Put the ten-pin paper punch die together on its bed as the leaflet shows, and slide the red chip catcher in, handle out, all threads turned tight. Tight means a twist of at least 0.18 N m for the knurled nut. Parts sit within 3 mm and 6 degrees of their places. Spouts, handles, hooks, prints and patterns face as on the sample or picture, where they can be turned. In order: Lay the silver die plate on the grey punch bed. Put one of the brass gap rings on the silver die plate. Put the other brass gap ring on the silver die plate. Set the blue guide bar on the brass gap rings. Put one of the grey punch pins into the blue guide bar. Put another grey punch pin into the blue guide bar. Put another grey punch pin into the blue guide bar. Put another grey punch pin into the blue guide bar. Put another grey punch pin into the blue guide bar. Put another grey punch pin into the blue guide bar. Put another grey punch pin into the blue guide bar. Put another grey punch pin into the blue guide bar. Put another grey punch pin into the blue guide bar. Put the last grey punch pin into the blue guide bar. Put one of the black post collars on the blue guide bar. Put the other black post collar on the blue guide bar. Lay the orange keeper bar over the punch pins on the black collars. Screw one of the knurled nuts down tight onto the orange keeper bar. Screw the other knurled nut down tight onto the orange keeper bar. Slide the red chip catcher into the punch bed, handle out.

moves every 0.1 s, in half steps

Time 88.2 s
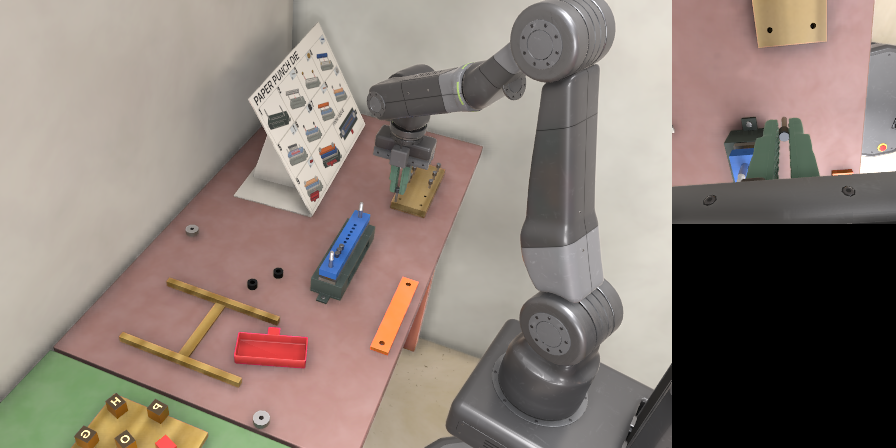C540 R541702515500600500593500464008e577586452

R434490417
R434492417
R434494417
R435496420
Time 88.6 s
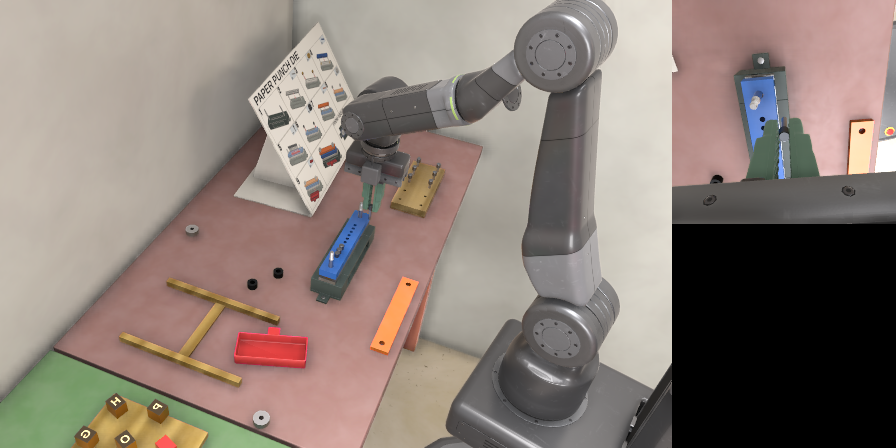C540 R526701497500600500593500464008e575585443

R442502426
R450508438
R469516461
R488520485
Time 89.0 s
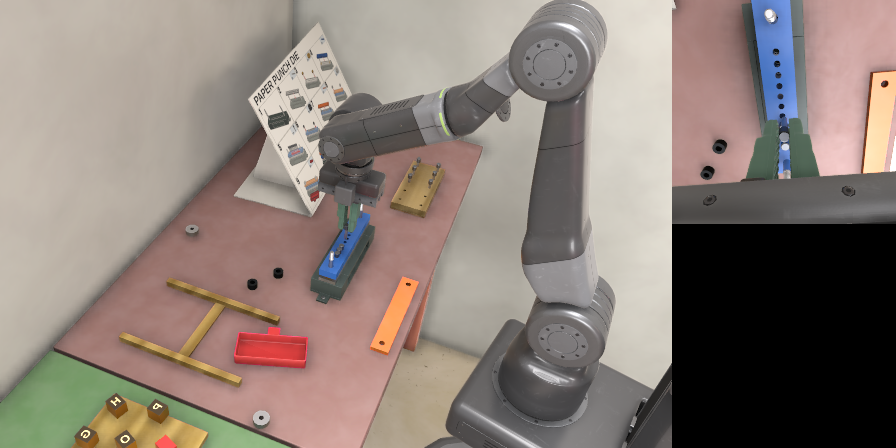C540 R516702485500600500593500464008e571585439

R499514497
R502504501
hold
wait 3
R502500501
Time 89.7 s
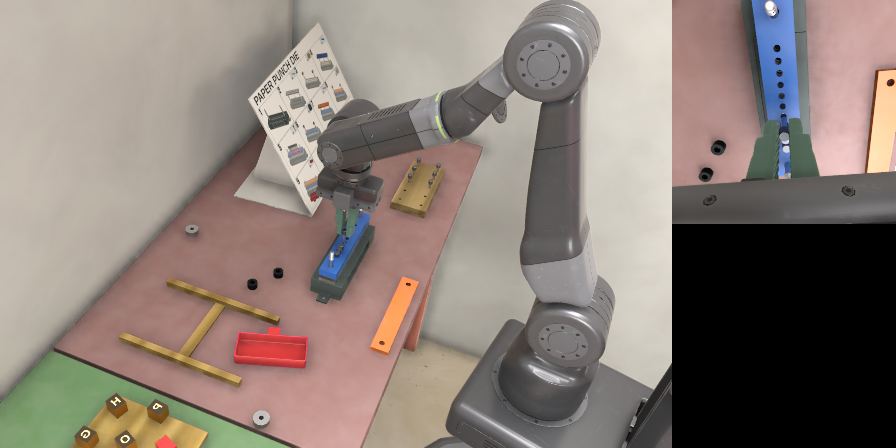C540 R516704484500600500593500464008e570586440

R501500503
hold
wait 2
R503500499
R501502498
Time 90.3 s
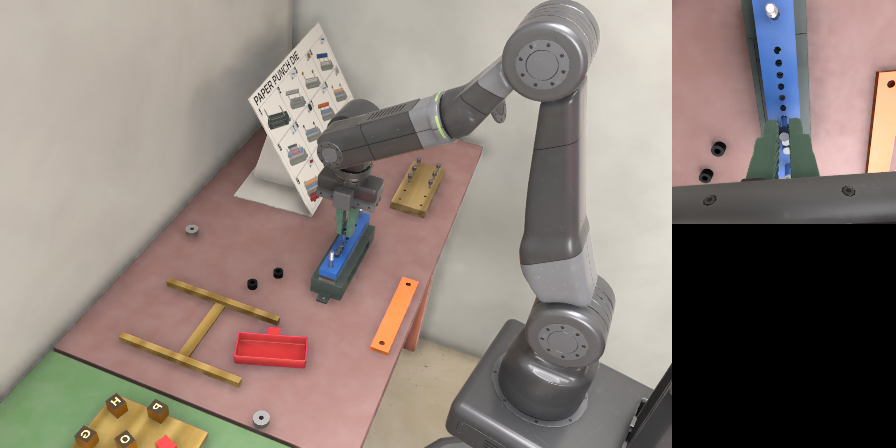C540 R516705485500600500593500464008e570586440

R501506498
R501510498
R501510498
R503510499
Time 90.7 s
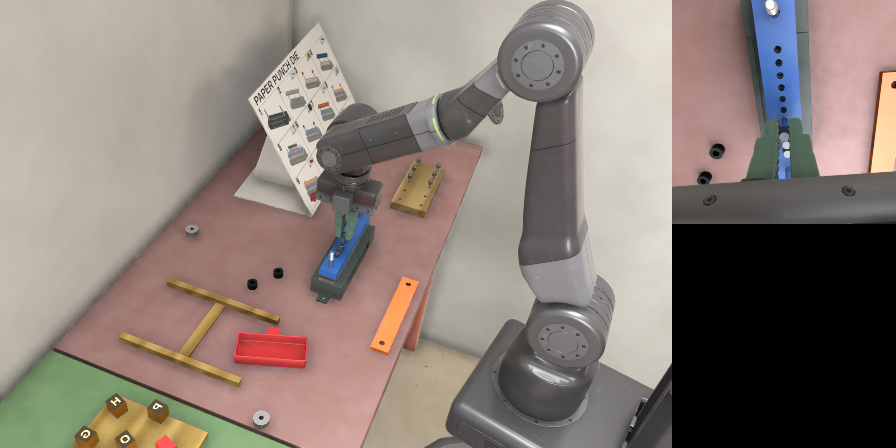C540 R516707485500600500593500464008e569586440

R503510499
R502512501
R500512500
R503510499
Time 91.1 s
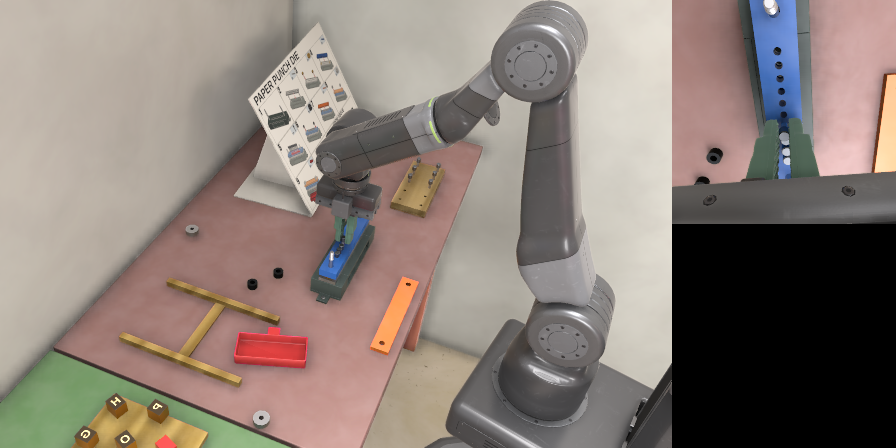C540 R516709485500600500593500464008e567587441

R503510499
R503510499
R500510500
R500508500
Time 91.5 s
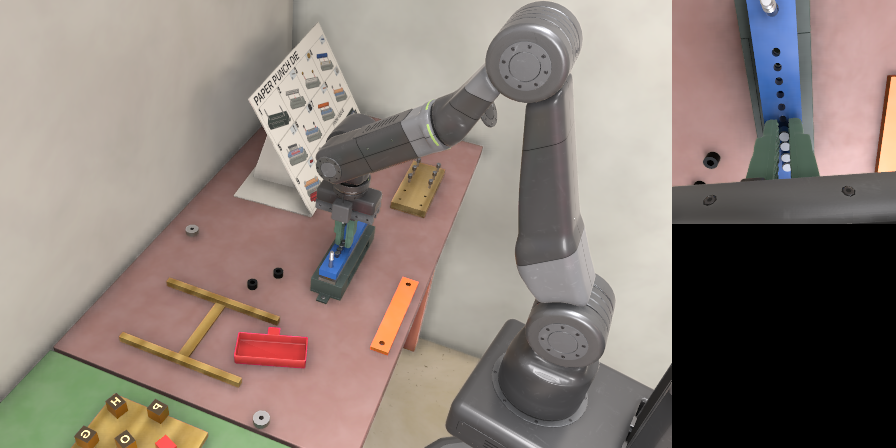C540 R516712485500600500593500464008e566588442

R500506500
R503502499
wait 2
R500500500
hold
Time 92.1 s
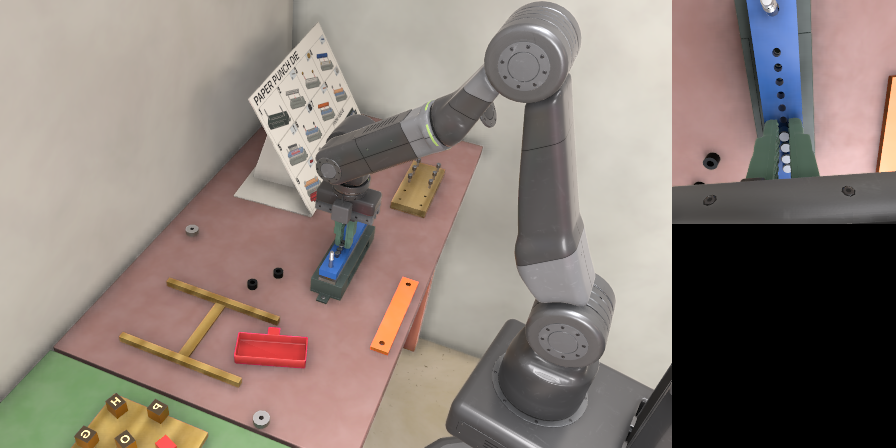C540 R516712485500600500593500464008e565588442

hold
hold
R503500499500500500514
hold
hold
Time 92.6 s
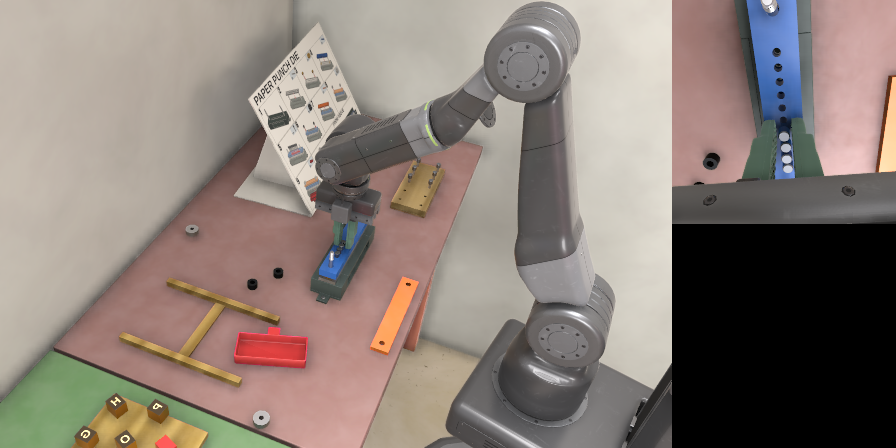C540 R516712485500600500593500464013e565588442

hold
R500492500
R502478501
R509464510
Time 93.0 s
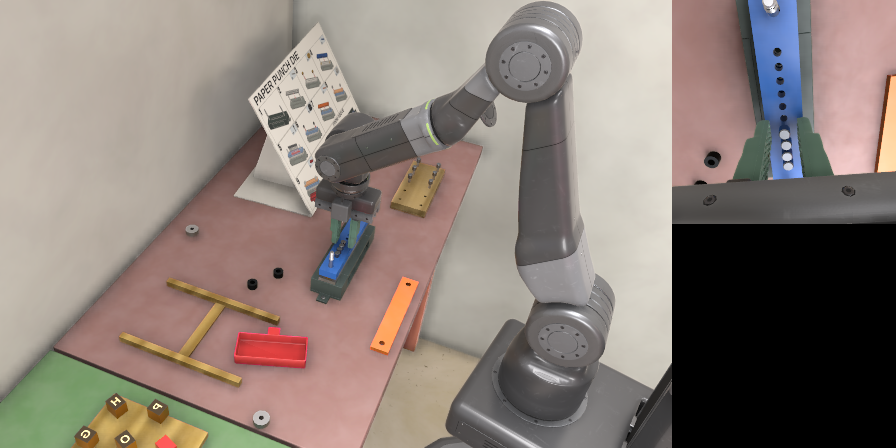C540 R516710485500600500593500464022e566587442

R523454536
R538456565
R549468583
R552484591
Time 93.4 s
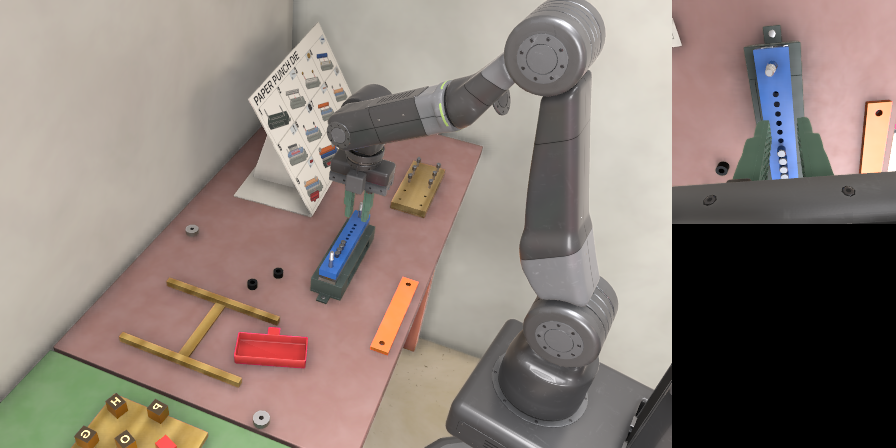C540 R523702497500600500593500464022e572586444

R554494594
R556502594
R556508594
R554512594
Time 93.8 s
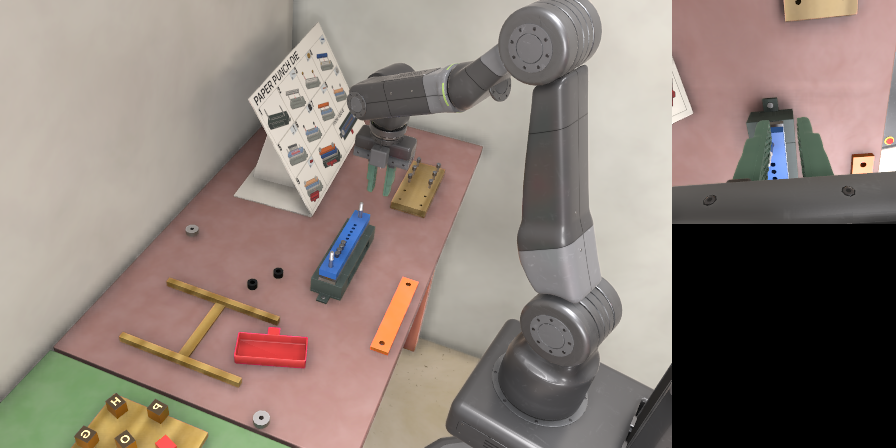C540 R534702517500600499593500464022e573588454

R554516594
R554520592
R552524591
R551526588
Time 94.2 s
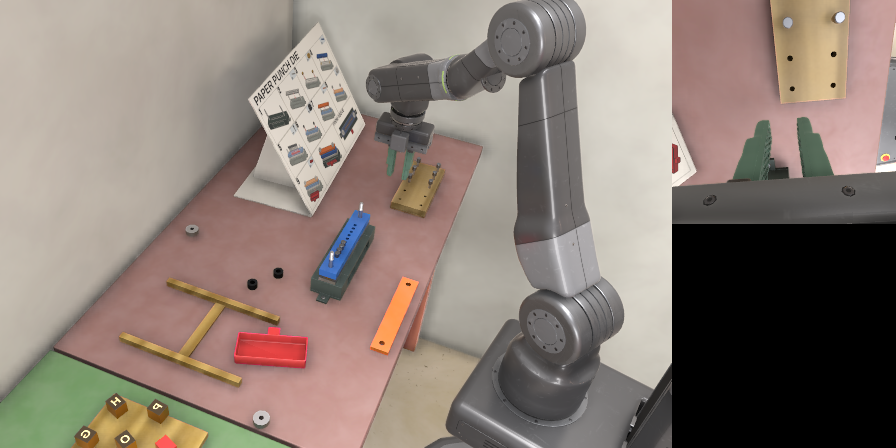C540 R545706537500600499593500464022e573594468

R550530586
R543530575
R532524552
R519514530
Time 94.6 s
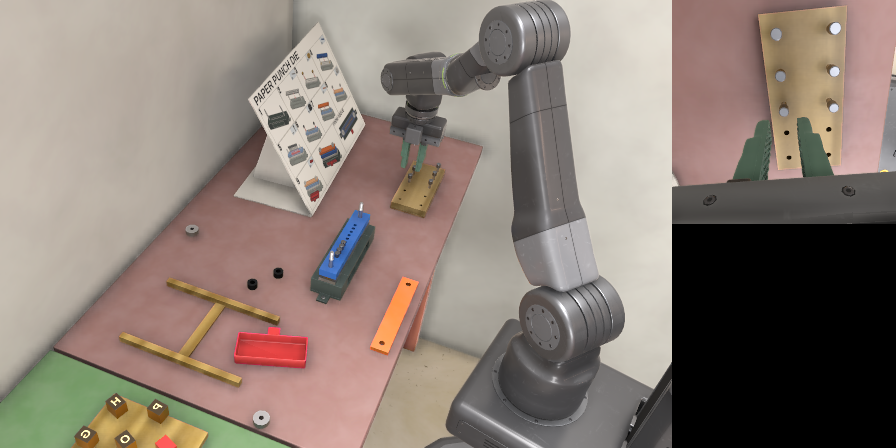C540 R554713554500600499593500464022e574601481

R509504512
hold
hold
hold
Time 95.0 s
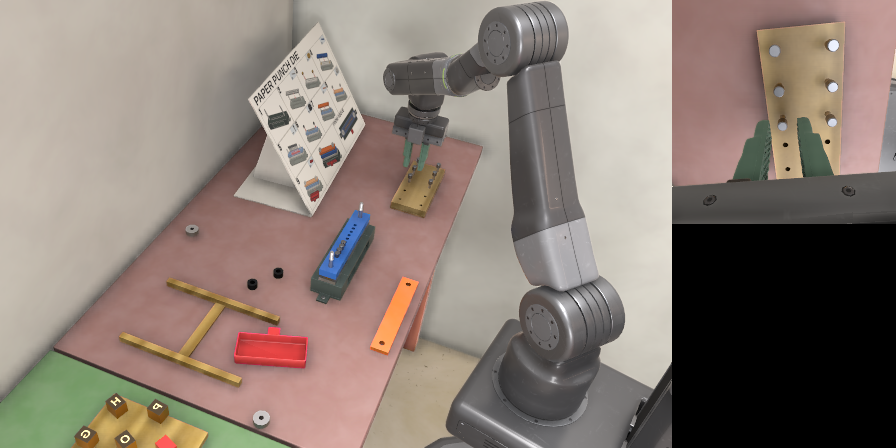C540 R555714555500600500593500464022e574601482

hold
R499498496
R498498495
R499498496
hold
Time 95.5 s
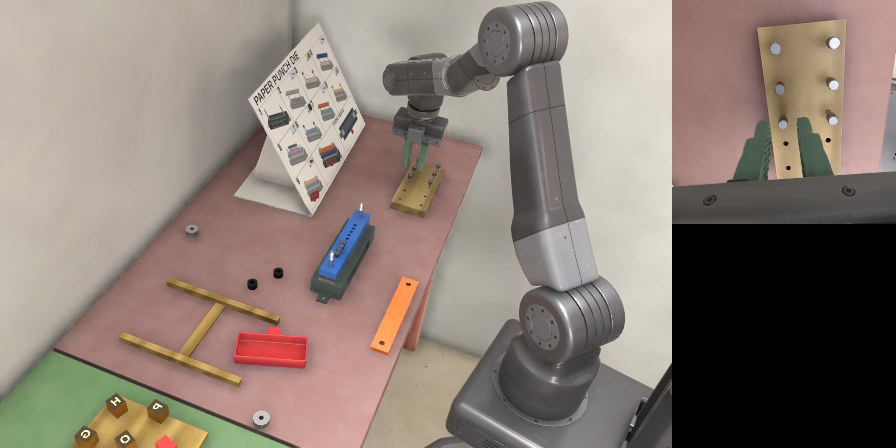C540 R555714555500600500593500464022e574601482

hold
R499506497
R497514497
R498522495
R499526496
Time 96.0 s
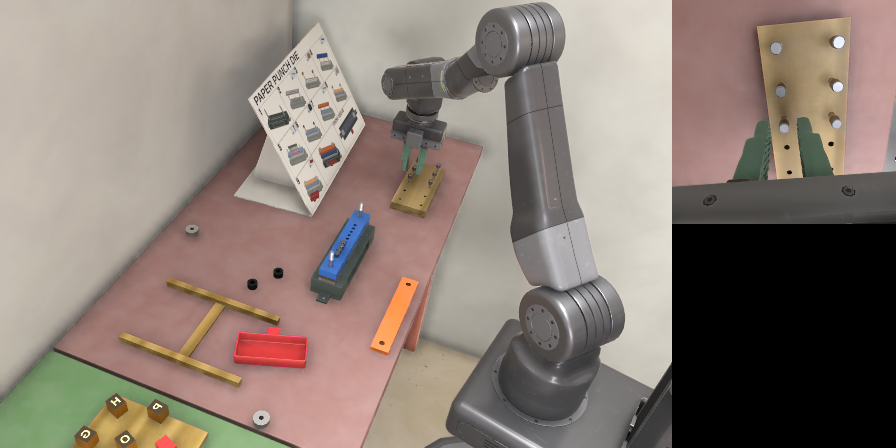C540 R555717555500600500593500464022e573602483

R501522498
R501512498
hold
hold
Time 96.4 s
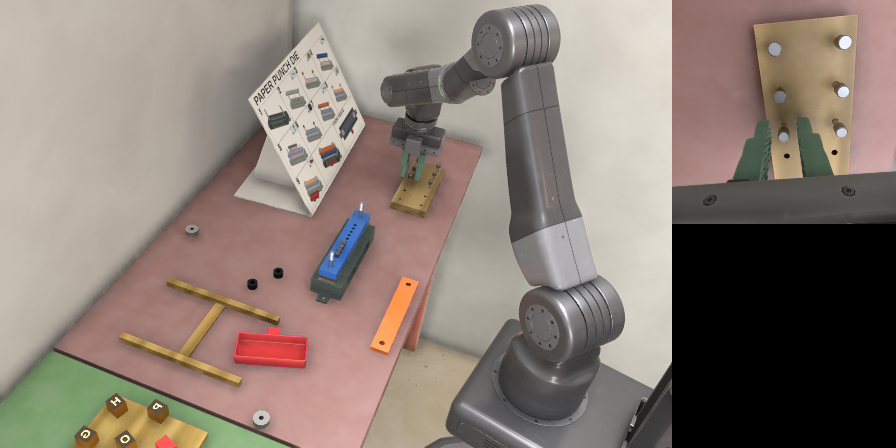C540 R555720555500600500593500464022e572604484

R501498498500500500478
hold
hold
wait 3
R499496497
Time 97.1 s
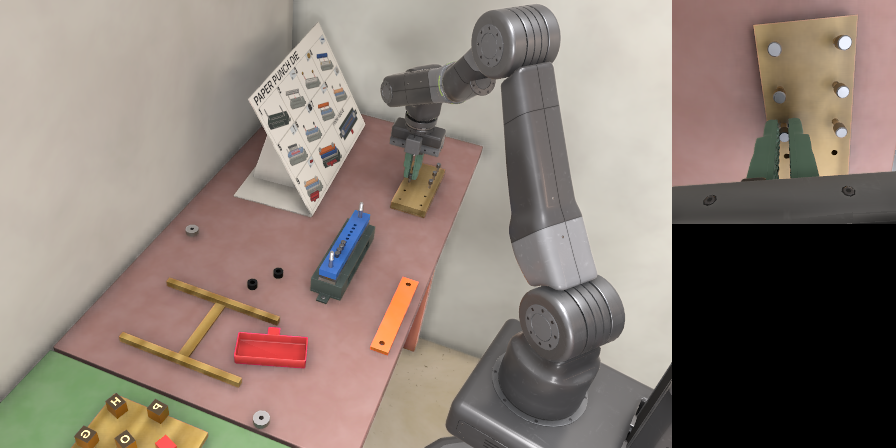C540 R555720555500600500593500464008e572604484

R501482498
R501462496
R498430493
R494406487
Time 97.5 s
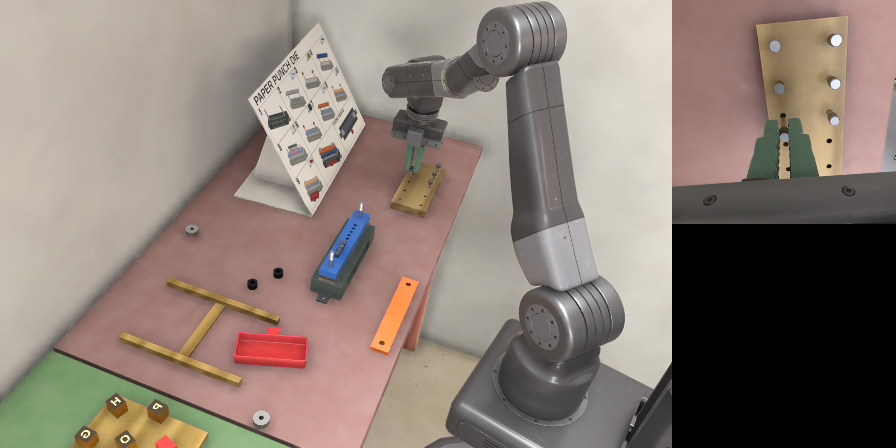C540 R554712554500600500593500464008e574601481

R484402469
R471414445
R459436424
R451456410
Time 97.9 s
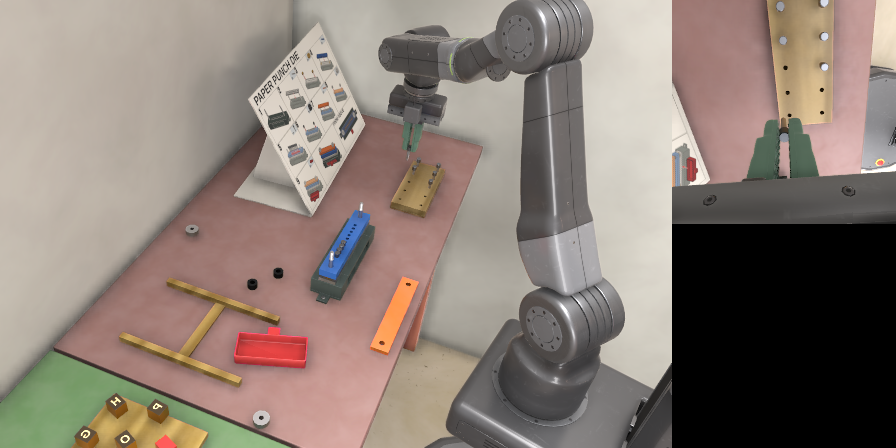C540 R549695544500600500593500464008e577592467

R447474405
R446486402
R446496402
R447504400
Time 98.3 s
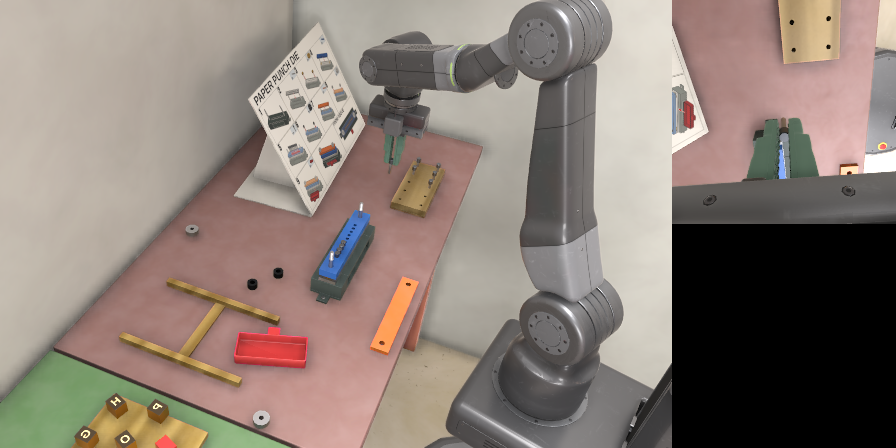C540 R537691524500600500593500464008e577587453

R447512400
R446516402
R447522405
R448528407
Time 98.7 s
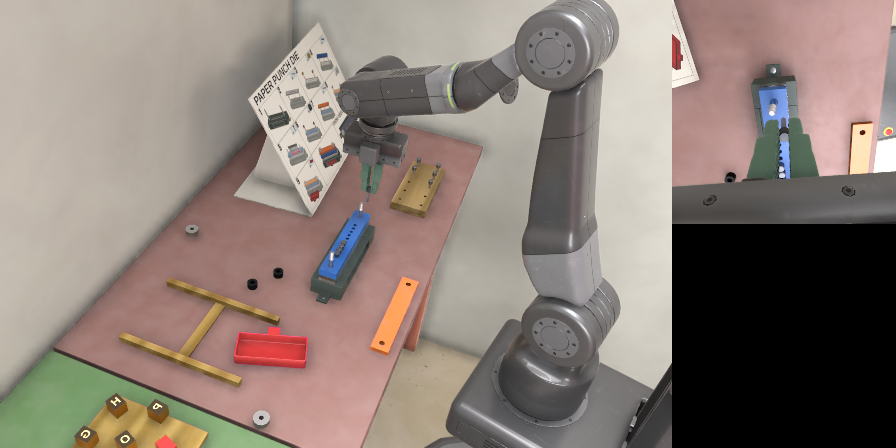C540 R525695503500600500593500464008e576585444

R453532413
R460534426
R476534453
R490530480
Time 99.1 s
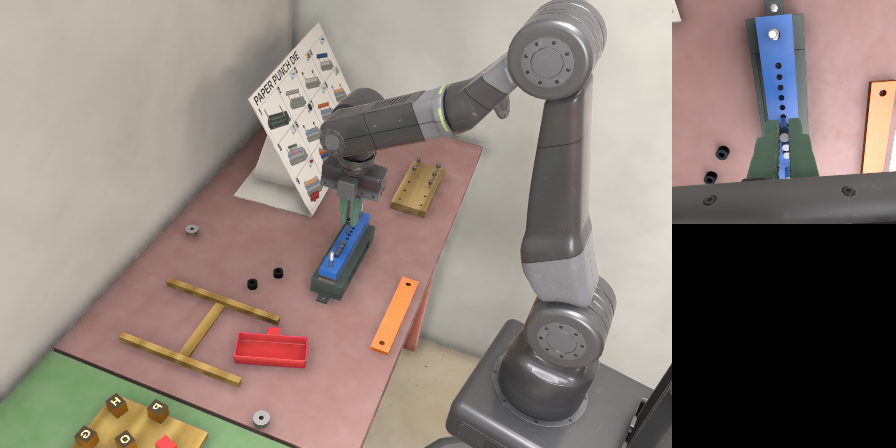C540 R517702488500600500593500464008e571586440

R498518495
hold
hold
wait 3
R504498501
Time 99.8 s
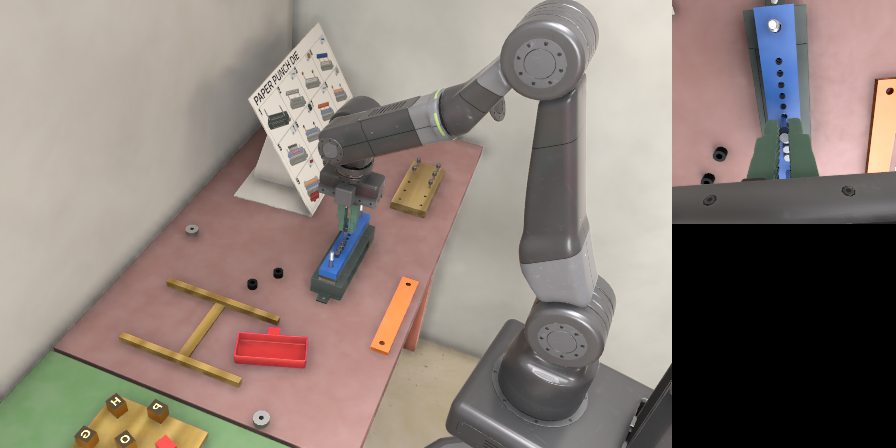C540 R517704487500600500593500464008e570586441

hold
hold
hold
R502502501
R503504499
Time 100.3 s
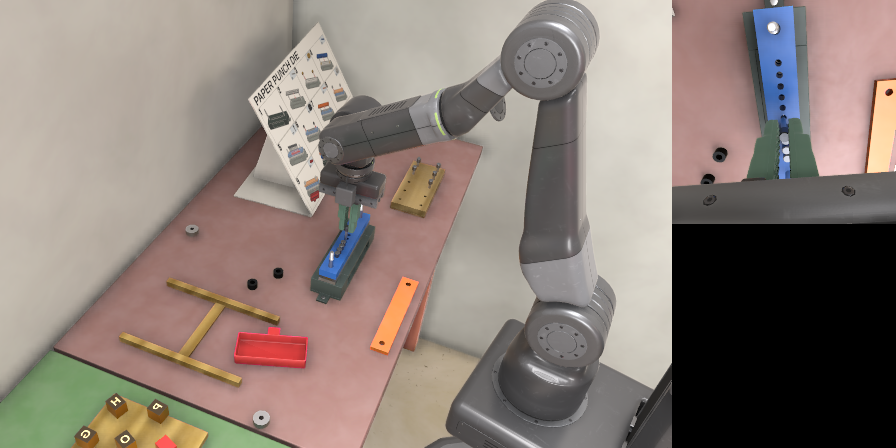C540 R517705487500600500593500464008e570586441

R503506499
R501508498
R500510500
R500512500
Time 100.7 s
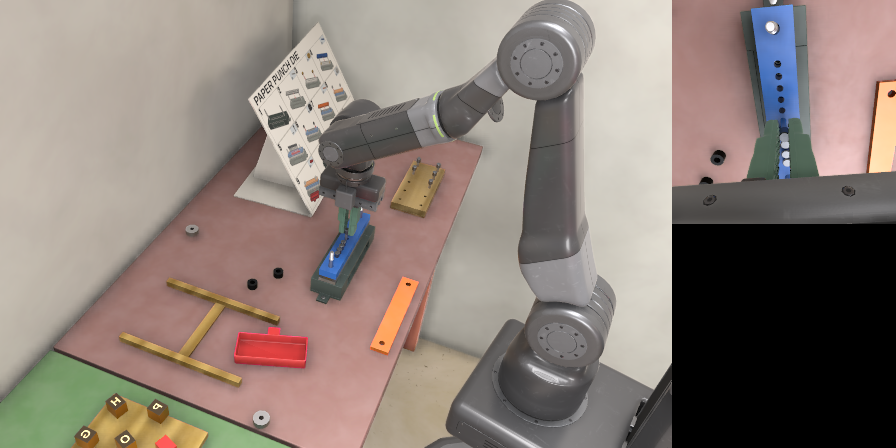C540 R517706487500600500593500464008e569587442

R503512499
R503510499
R500510500
R500510500
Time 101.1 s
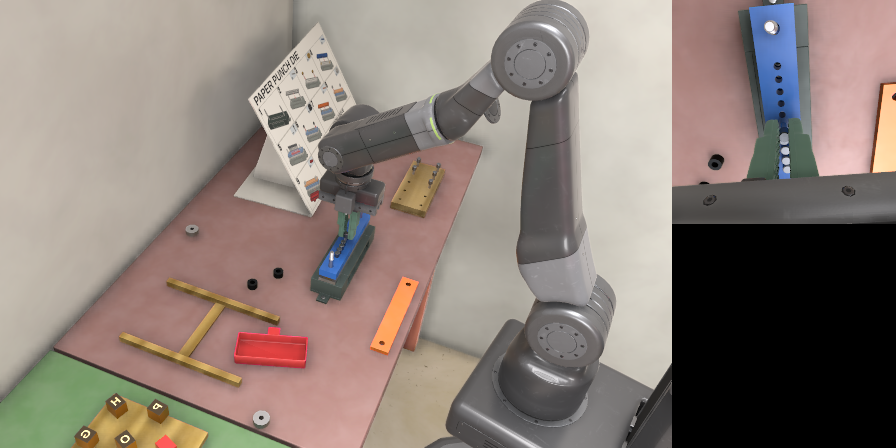C540 R517709487500600500593500464008e567587442

R503510499
R503510499
R501510498
R500510500
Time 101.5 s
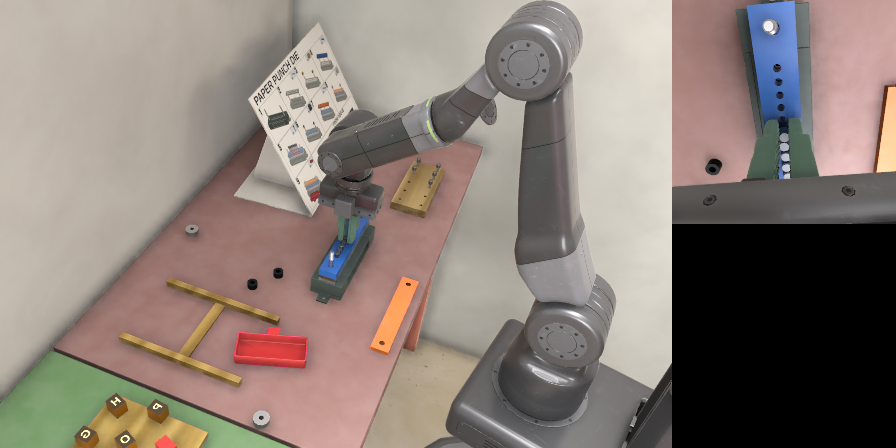C540 R517711487500600500593500464008e566588443

hold
hold
R503502499502500501514
hold
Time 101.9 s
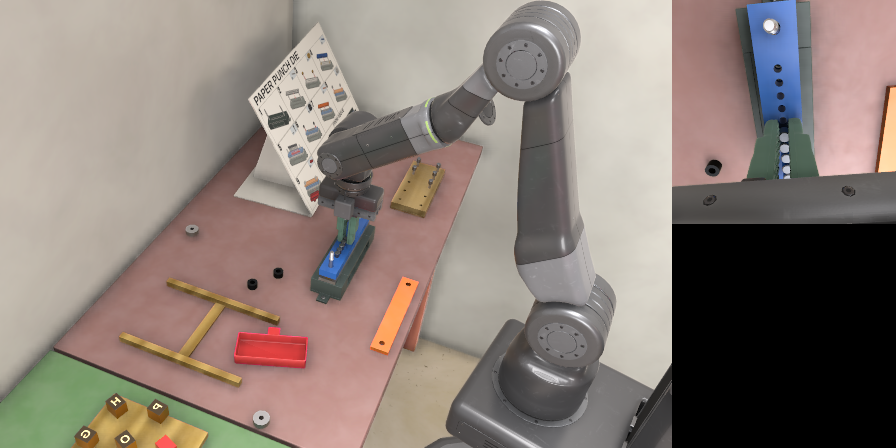C540 R517712487500600500593500464008e566588443

R503502499500500500500
hold
R500502500
hold
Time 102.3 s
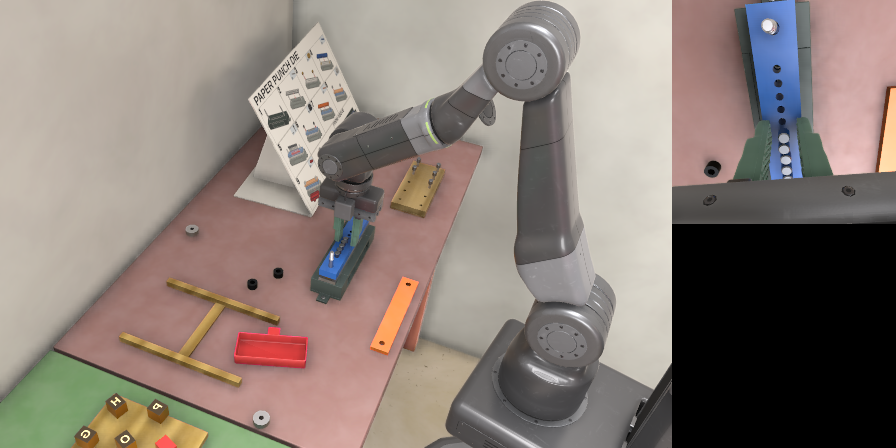C540 R517712487500600500593500464022e565588443

R500496500
R502482501
R505466504
R523454525
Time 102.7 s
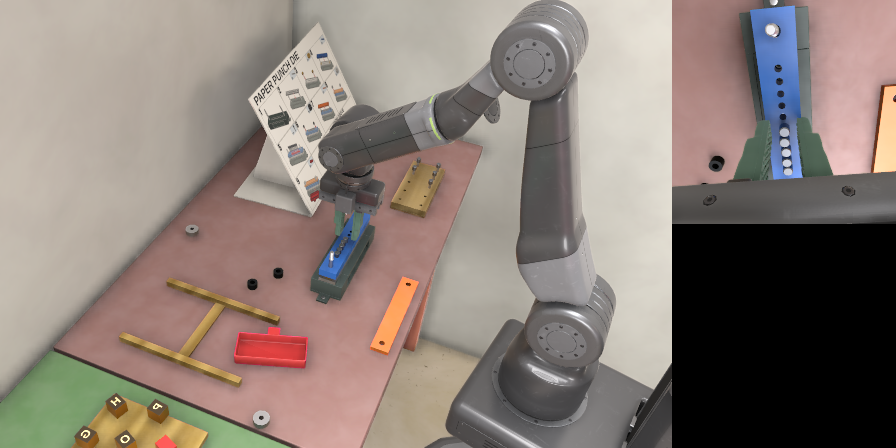C540 R517709488500600500593500464022e568587442

R542450549
R558462570
R565480580
R569496586
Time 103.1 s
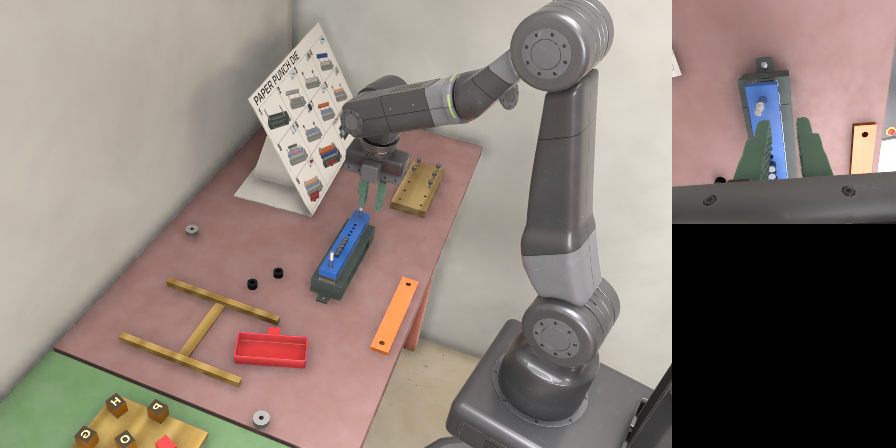C540 R530701504500600500593500464022e575586445

R569502586
R570506584
R568510584
R568514584
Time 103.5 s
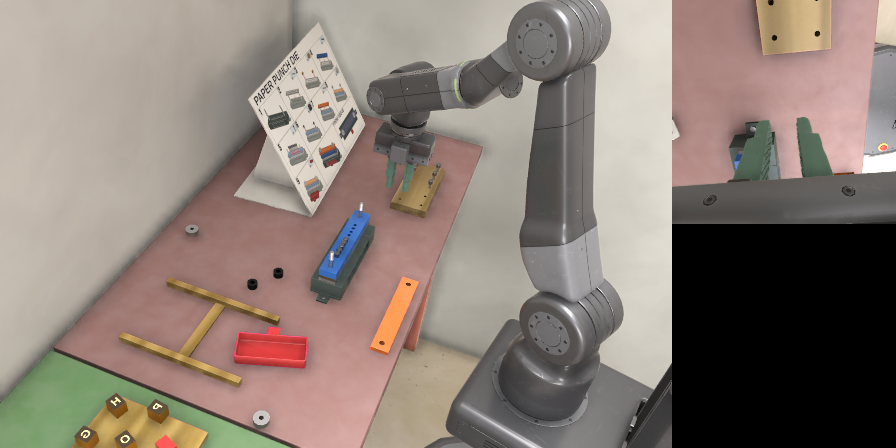C540 R544703522500600500593500464022e577588455

R568516584
R568520584
R566524583
R565526580
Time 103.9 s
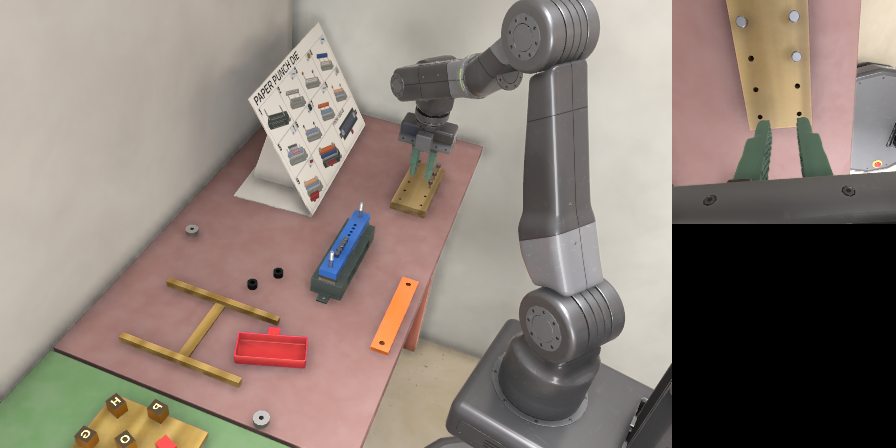C540 R558708541500600500593500464022e578592468

R559528572
R543528552
R525522530
R511512510
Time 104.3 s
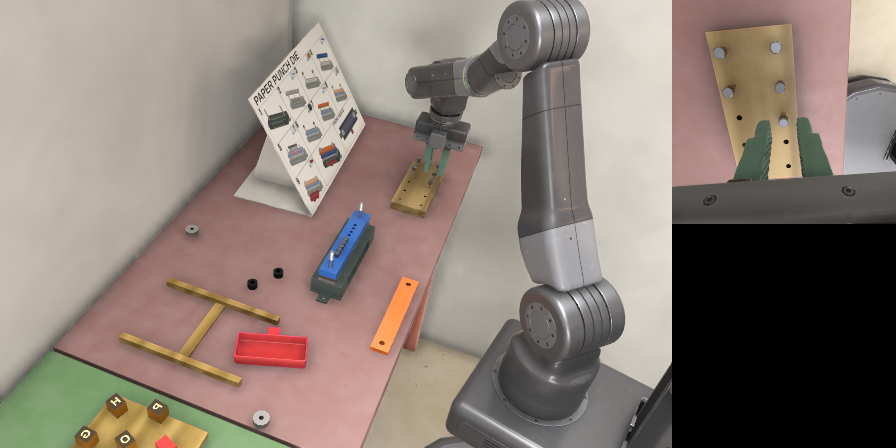C540 R566713551500600500593500464022e580597479

R504502501
hold
hold
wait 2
R498498495
